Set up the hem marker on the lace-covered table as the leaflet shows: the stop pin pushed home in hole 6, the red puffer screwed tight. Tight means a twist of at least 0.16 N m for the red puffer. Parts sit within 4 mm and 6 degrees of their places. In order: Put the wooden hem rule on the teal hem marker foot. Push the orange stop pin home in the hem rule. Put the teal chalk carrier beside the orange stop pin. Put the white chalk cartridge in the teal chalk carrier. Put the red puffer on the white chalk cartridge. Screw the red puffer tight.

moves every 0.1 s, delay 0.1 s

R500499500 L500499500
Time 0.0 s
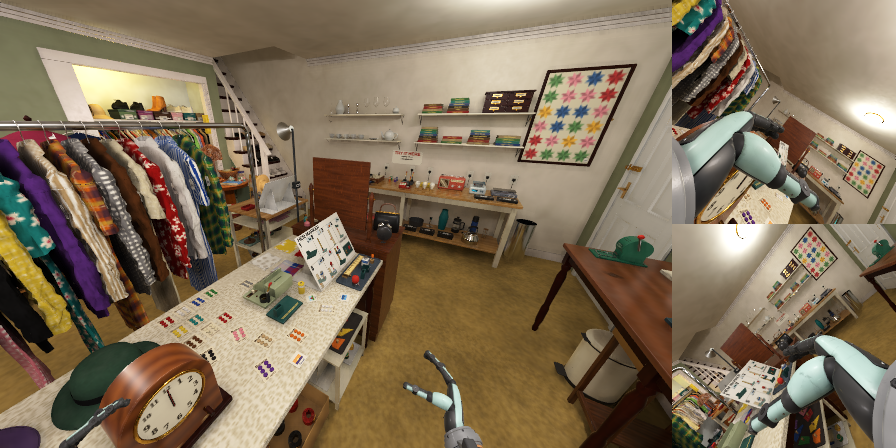C525 R550631330431493572573499569080t513490603i520589604m505590605e587621216 L408624299588487546547530417081t513510603i518411604m503411605e387613194

hold
Ri501500500
Rm501500500
Ri502500500m502500500
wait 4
Ri500499500 L502499499
Rt500506501i500491501m500494500 L510503492500498499500
Rt500511501i500486501m500488500 L519508484501496498500
Rt500512501i500486501m500488500 L525510477501494498500
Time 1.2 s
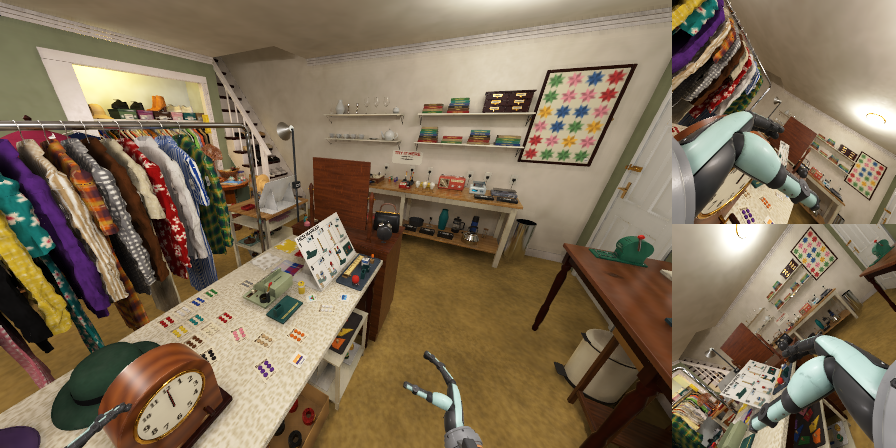C525 R550631330431493572573499569079t513493604i520583605m505586605e587621216 L411626296587486548549530418081t513510603i518411604m503411605e389614192

Rt500512500i500488500m500488500 L527510473501492498500
Rt500511500i500490500m500488500 L524507474501491499500
Rt500510500i500497500m500489500 L519503478501492500500
Rt500505500i500497500m500495500 L510500488
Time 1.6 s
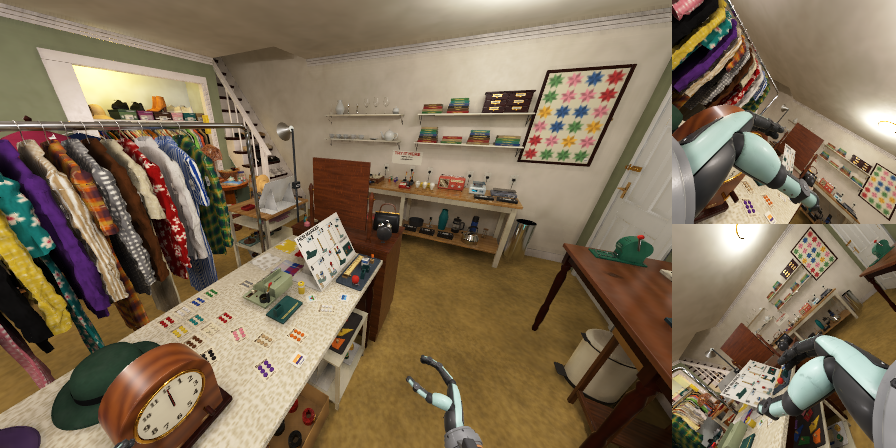C525 R550631330431493572573499569049t513507605i520568606m505571605e587621217 L420630286580484558560530426081t513510603i518411604m503411605e400620179

R500499501t500504500m500497500 L503500497500499499500
Rt500507499i500495499m500496499
Rt500501500i500499500m500499500
Rt500506499i500496499m500496499
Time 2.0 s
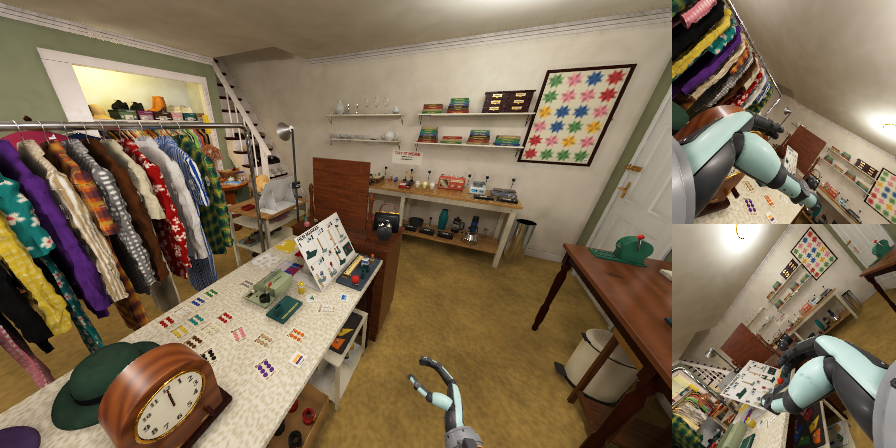C525 R550631330431493572573499569038t513514604i520565605m505565605e587621216 L422630284578483560562530427081t513510603i518411604m503411605e404621174

Rt500498500i500501500m500501500
L500498500
R501498501 L500497501
L500498501
hold
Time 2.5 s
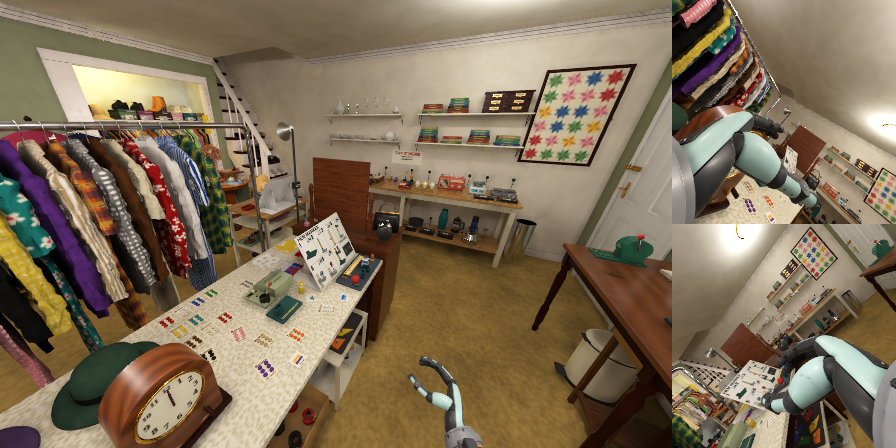C525 R550631330431493572573499569039t513513604i520565605m505565605e587621216 L422630284578483560562530427081t513510603i518411604m503411605e404621174

hold
B500499501
B501494504
B503488508
B505482512
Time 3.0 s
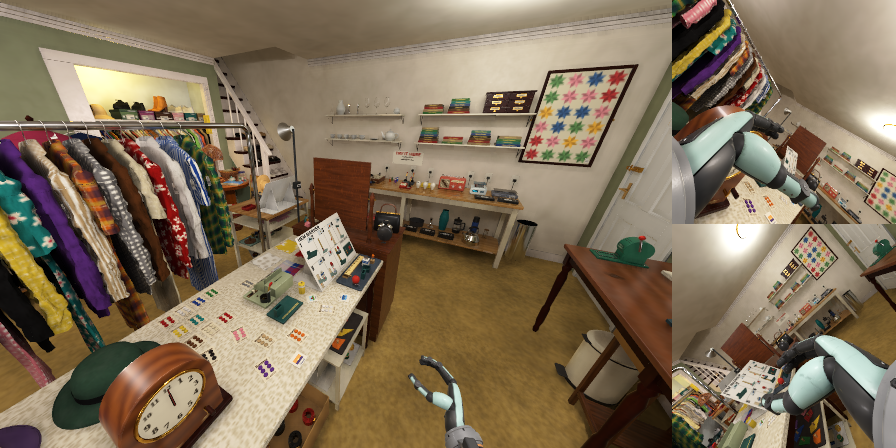C524 R550630330431493572573498569040t513513604i520565605m505566605e588621217 L422630284578483560562530427081t513510603i518411604m503411605e405621175

B507476516
B509470520
B510465524
B511459527
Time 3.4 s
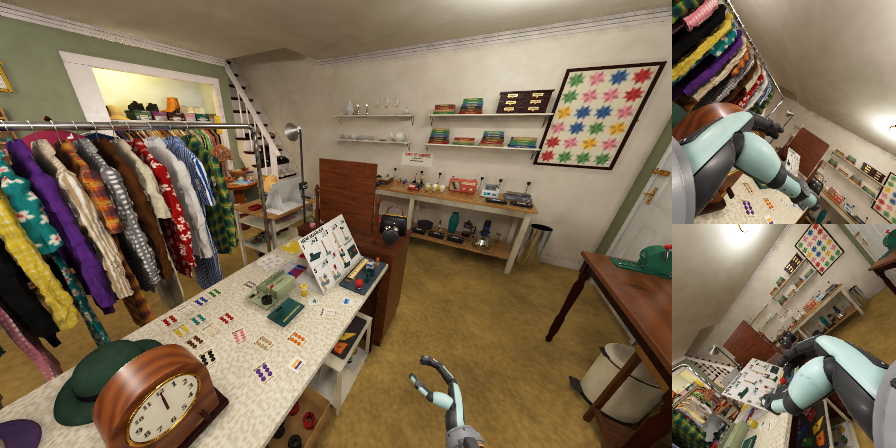C524 R550630331431493572573499569040t513513604i520565605m505566605e589621219 L423630284579483560562530427081t513510603i518411604m503411605e406621175

B513454531
B515450534
B516446537
B517442539
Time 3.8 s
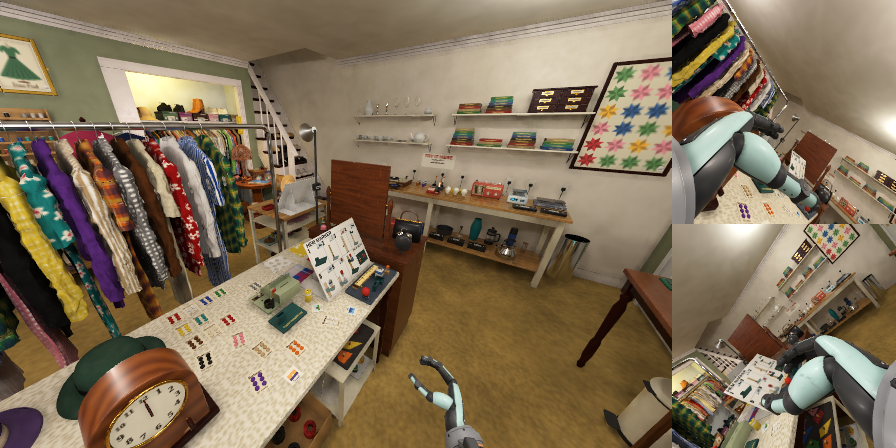C524 R550630331431493572573499569040t513513604i520565605m505566605e587621217 L422630284578483560562530427081t513510603i518411604m503411605e404621175

R500500502 B518439541
B519437543
B520434545
B520432546
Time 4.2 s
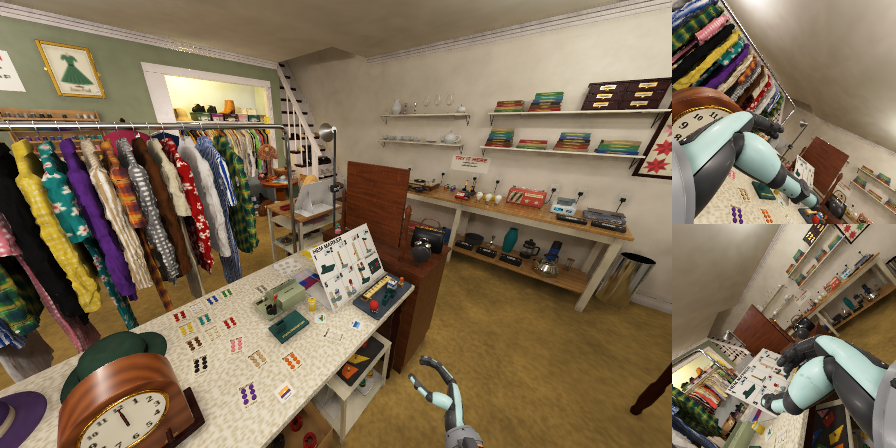C525 R550630330431493572573499569040t513513604i520565605m505566605e586621217 L422630284579483560562530427081t513510603i518411604m503411605e403621175

B520432546
B521431547
B521431547
B521432546
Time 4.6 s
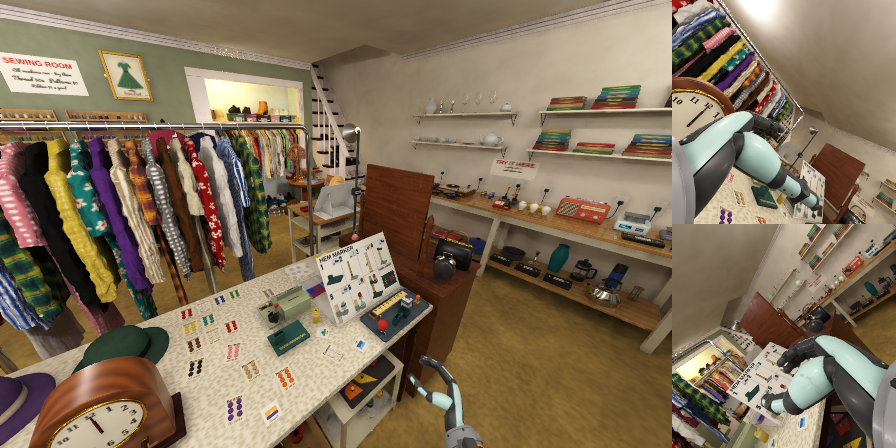C524 R550630330431493572573499569040t513513604i520565605m505566605e586621217 L422630284579483560562530427081t513510603i518411604m503411605e403621175

B520433546
B520434545
B519436543
B518440541
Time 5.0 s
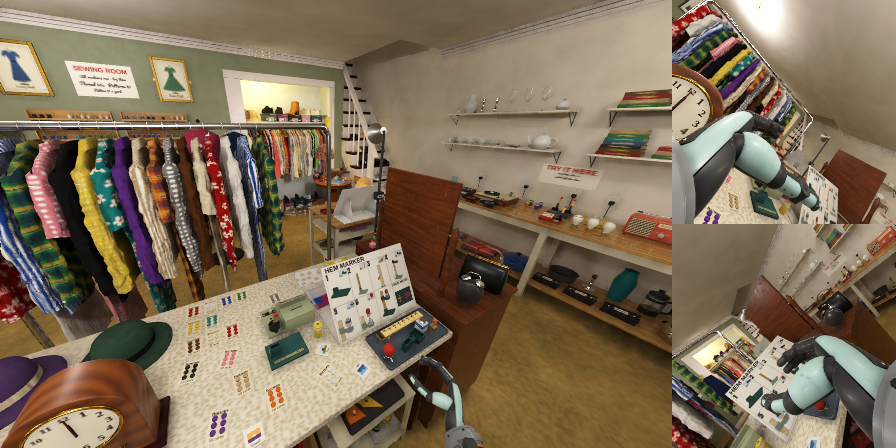C525 R550630330431493572573499569040t513513604i520565605m505566605e586621216 L422630284579483560562530427081t513510603i518411604m503411605e403621174

B517444538
B516447536
B514451533
B512455530
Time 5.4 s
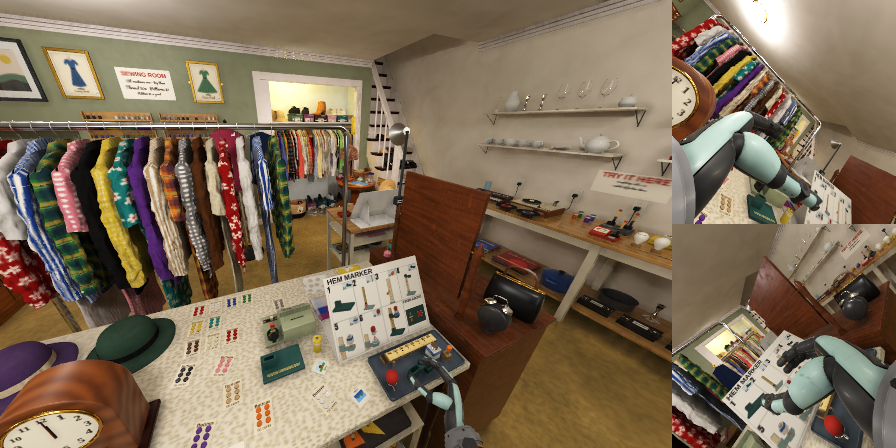C525 R549631330431493572573499569040t513513604i520565605m505566605e586621216 L422630284579483560562530427081t513510603i518411604m503411605e403621174

B511460527
B510466523
B508471519
B506477515
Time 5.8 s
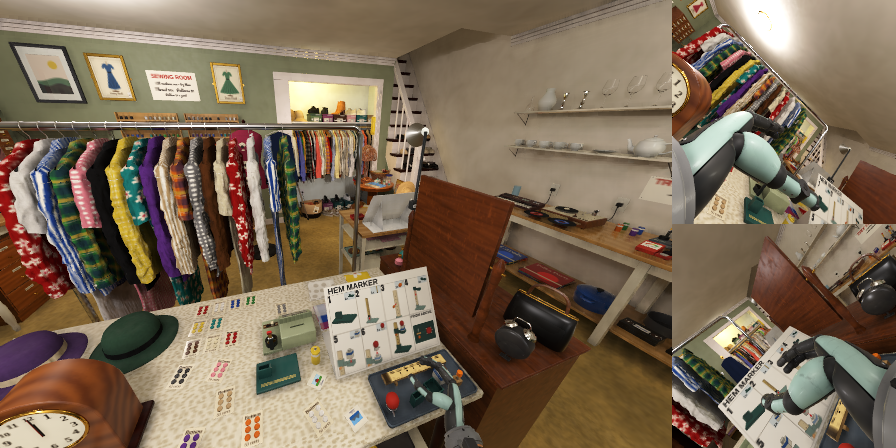C525 R549631330431493572573499569040t513513604i520565605m505566605e585621216 L422630284579483560562530427081t513510603i518411604m503411605e402621174

B505483511
B503490507
B501496504
hold
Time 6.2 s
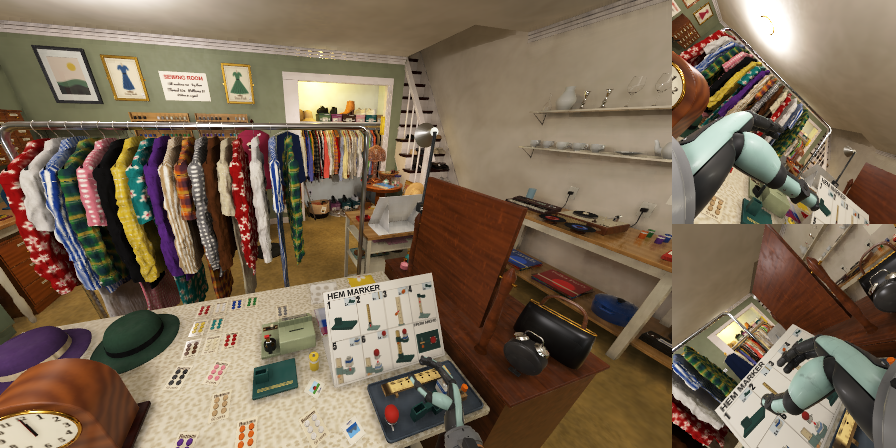C525 R549631330431493572573499569040t513513604i520565605m505566605e586621215 L422630283579483560562530427081t513510603i518411604m503411605e403621173

hold
hold
hold
hold
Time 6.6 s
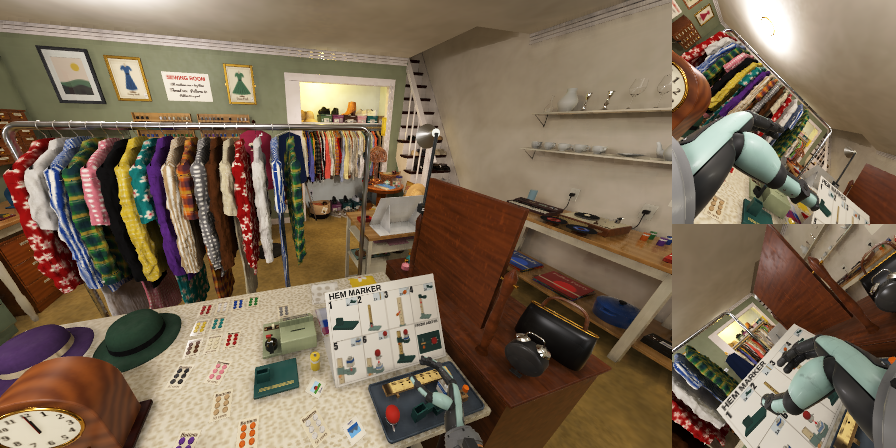C525 R550630330431493572573499569040t513513604i520565605m505566605e587621217 L422630284578483560562530427081t513510603i518411604m503411605e404621175

R504505505499497496500
R507510509497494492500
R508514512496491489500
R509516513496489486500
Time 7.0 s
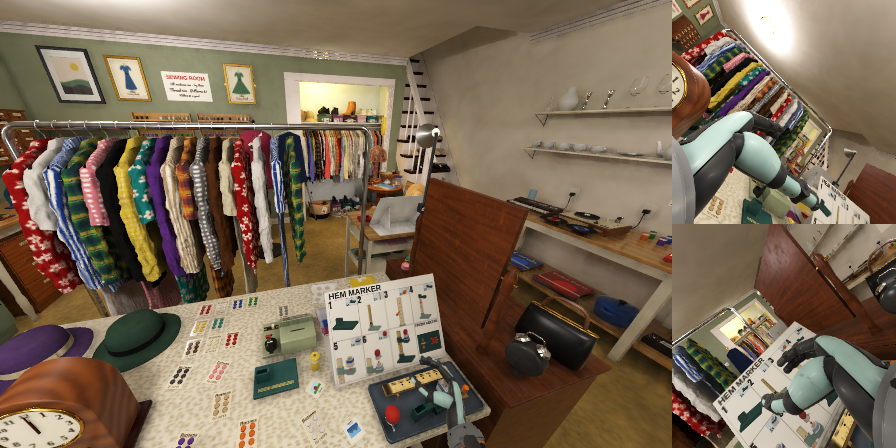C525 R551633332428499569569496572040t513513604i520565605m505566605e591620219 L422630284579483560562530427081t513510603i518411604m503411605e404621174

R510517513496489485500
R510517513495489485500
R510517514495489485500
R509517513496489486500
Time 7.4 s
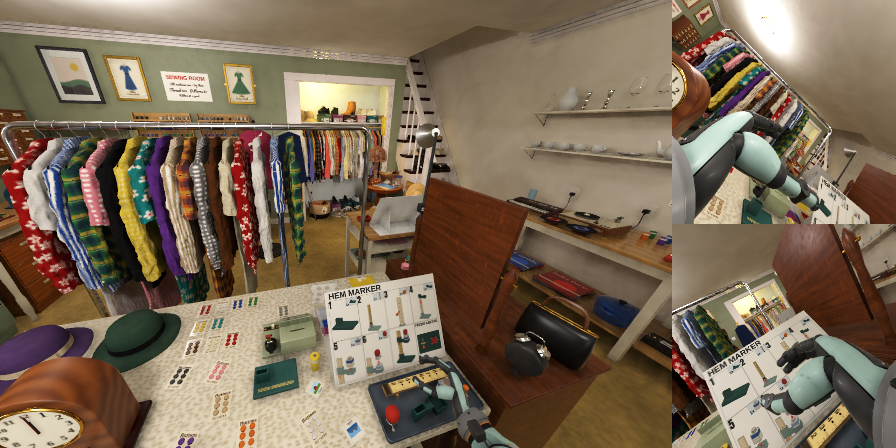C525 R555641337419519556554487583040t513513604i520565605m505566605e605614231 L422630284579483560562530427081t513510603i518411604m503411605e403621174

R509517513496489486500
R509517514495489485500
R509518514495489485500
R509518514496489485500
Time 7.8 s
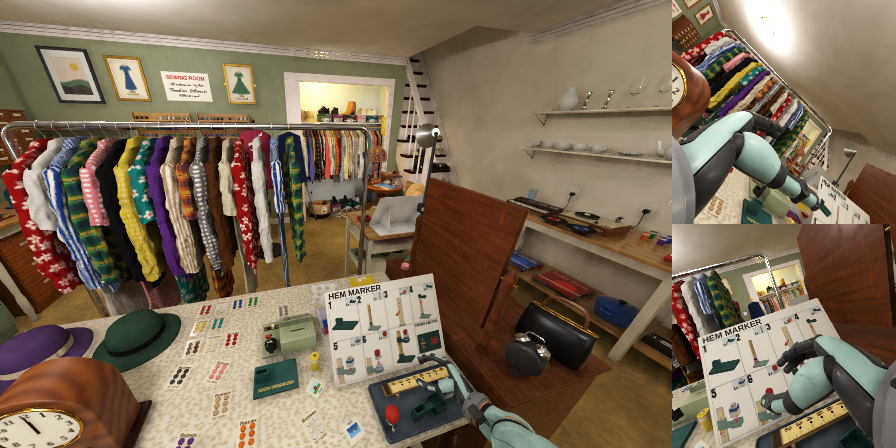C525 R559650342417540540536483592040t513513604i520565605m505566605e616603247 L422630284579483560562530427081t513510603i518411604m503411605e403621174

R509518514496489485500
R509518514495489484500
R509518514495489484500
R508518513496489485500
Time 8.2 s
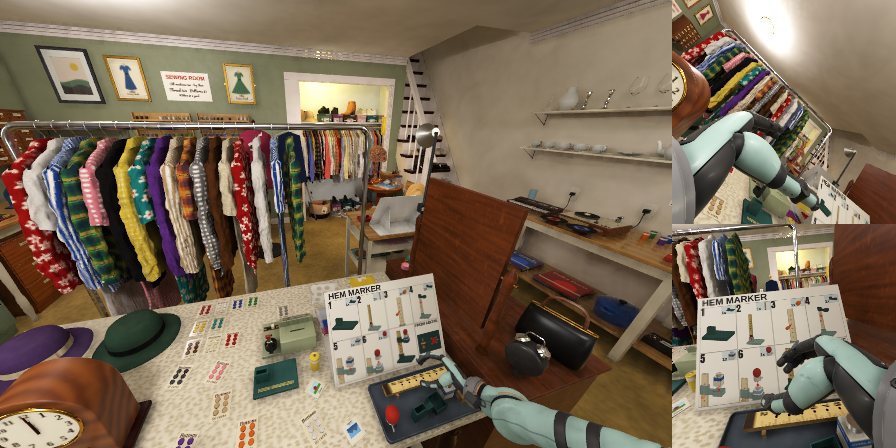C525 R564661348425563520513484598040t513513604i520565605m505566605e620591270 L422630284578483560562530427081t513510603i518411604m503411605e403621174

R508518514496489485500
R509519514495489485500
R509519514495489485500
R509518514496489485500
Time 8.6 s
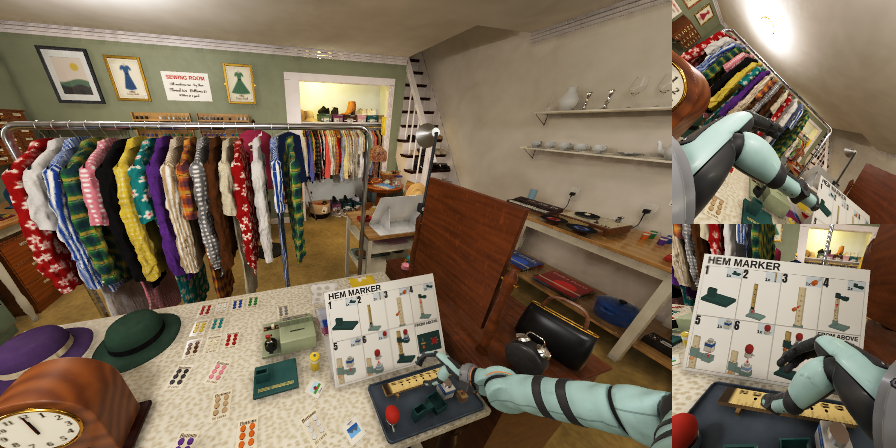C525 R567669353436577506496489599040t513513604i520565605m505566605e617586284 L422630284578483560562530427081t513510603i518411604m503411605e403621174

R508517512496490486500
R507515511497492488500
R506512509498494490500
R504509506498495492500
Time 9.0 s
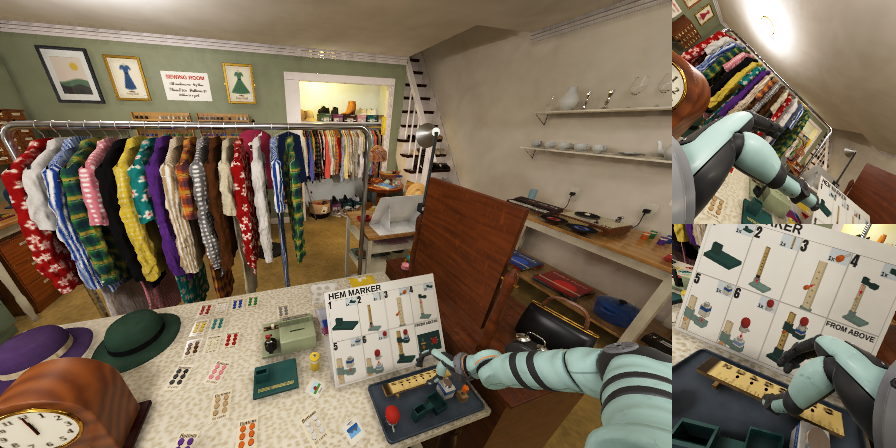C525 R572678358452588493480496598040t513513604i520565605m505566605e610584297 L422630284578483560562530427081t513510603i518411604m503411605e403621174

R502504503
hold
hold
hold
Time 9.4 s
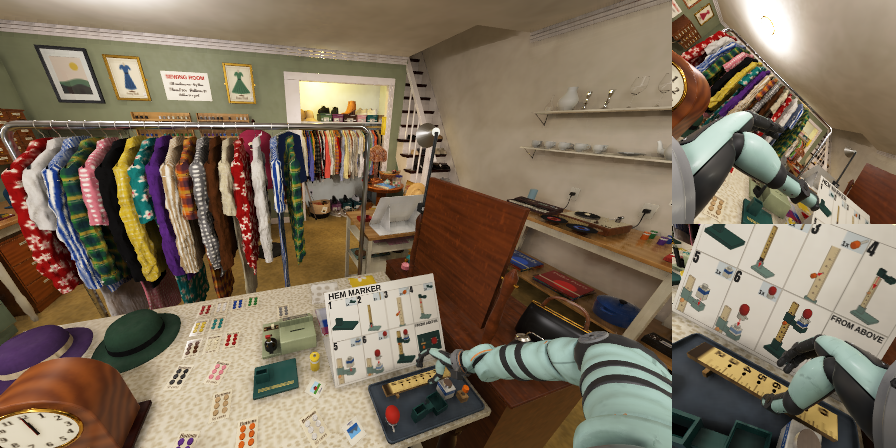C525 R573681360459590490475500597040t513513604i520565605m505566605e607584301 L422630284578483560562530427081t513510603i518411604m503411605e403621174

hold
R499499499
R499499498
hold
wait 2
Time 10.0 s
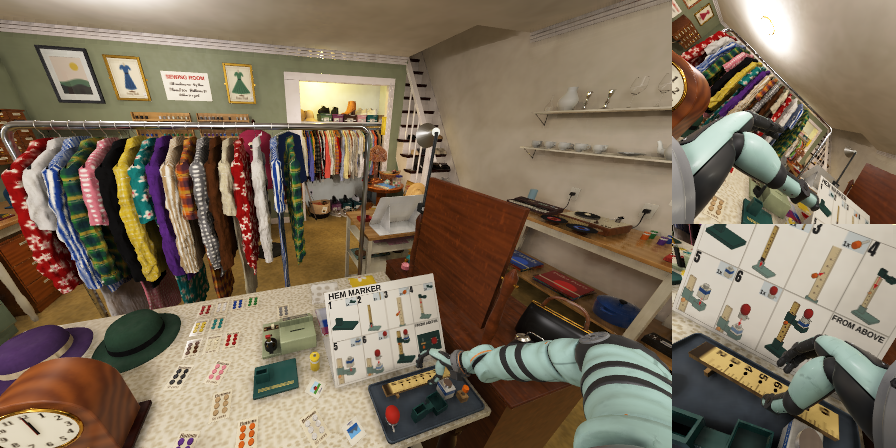C525 R573681360459590490475500597040t513513604i520565605m505566605e607584301 L422630284579483560562530427081t513510603i518411604m503411605e403621174

R495507499
R490516498
R490518497500499499500
R492514498
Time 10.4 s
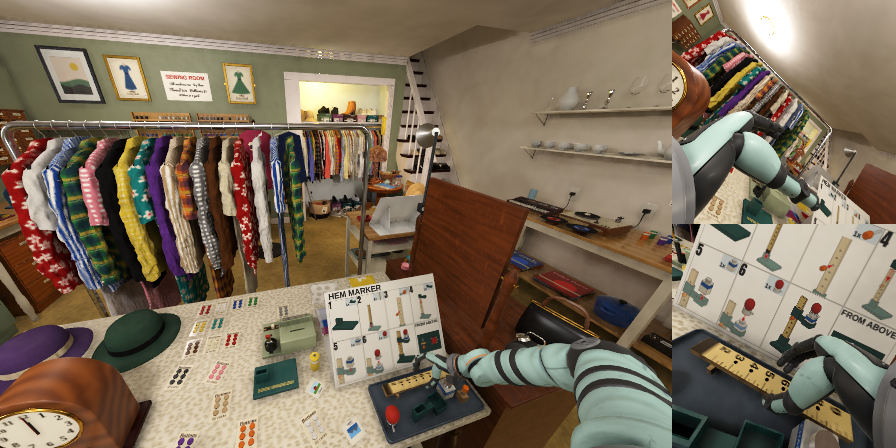C525 R570687360459591489475500597040t513513604i520565605m505566605e605589301 L422630284579483560562530427081t513510603i518411604m503411605e403621174

R495507498
R499501499
R500499499
hold
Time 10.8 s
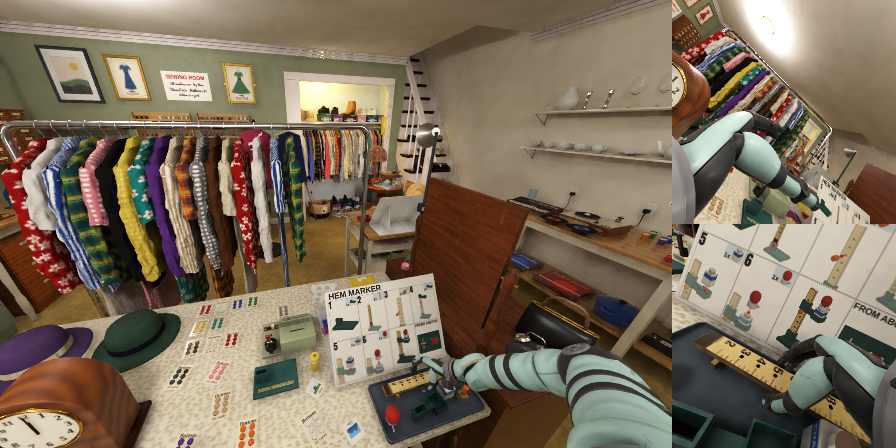C525 R569690359460591489474500597040t513513604i520565605m505566605e603591301 L422630284579483560562530427081t513510603i518411604m503411605e403621174

Rt500503500i500498500m500498500
Rt500505500i500495500m500496500
Rm500496500
Rt500504500i500496500m500496500
Rt500504500i500496500m500496500
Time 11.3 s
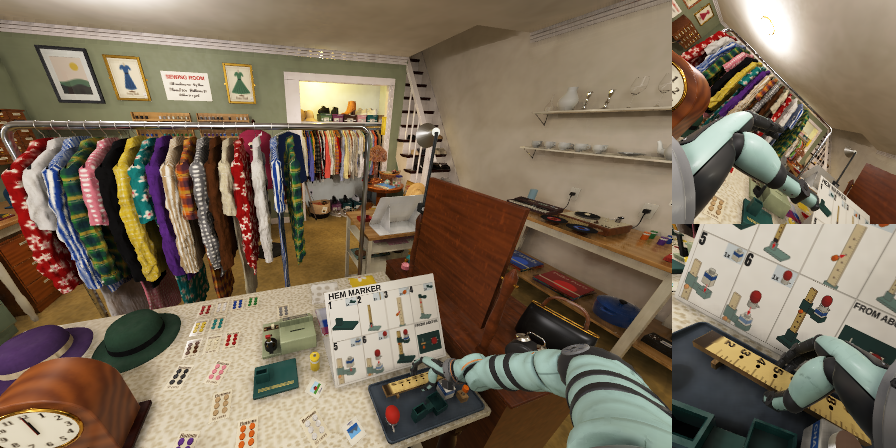C525 R569690359460591489474500597032t513517604i520561605m505562605e603591301 L422630284579483560562530427081t513510603i518411604m503411605e403621174

Ri500496500m500496500
Rt500504500i500496500m500496500
Rt500502500i500499500m500499500
Rt501510498i499496499m500497499
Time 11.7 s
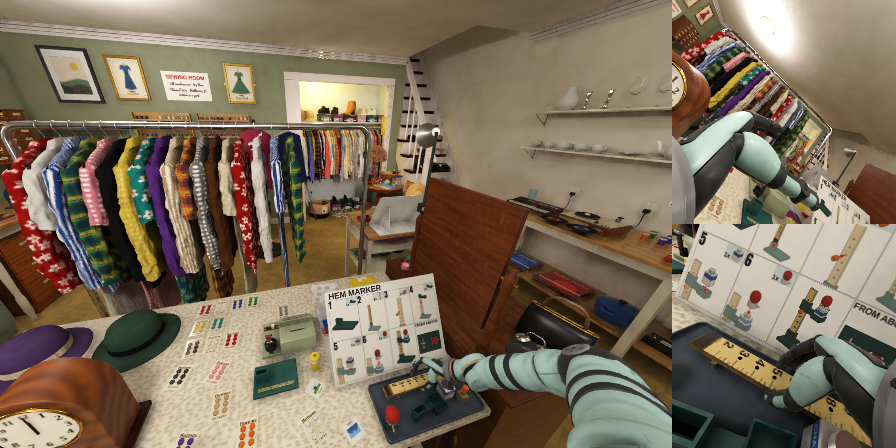C525 R569689359460591489474500597027t513519605i520558605m505559605e604591301 L422630284579483560562530427081t513510603i518411604m503411605e403621174

Rt501518495i499492498m500493497
R499496499t502520494i499491498m500492497
R497485499502499499500t502520494i499489497m500490497
R493474500504497498500
